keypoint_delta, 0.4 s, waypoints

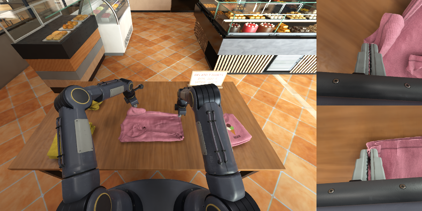R 156 752 566, 0 100 7, 1 7 -100, 4. L -164 689 605, 10 98 18, 50 11 -86, 2. Base. Head 0 49. Camera 1593, 0 75 66, 100 0 0

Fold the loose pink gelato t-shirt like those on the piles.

R500492484499497516499500507 L507464477483503482496505478 B500500500 E501500
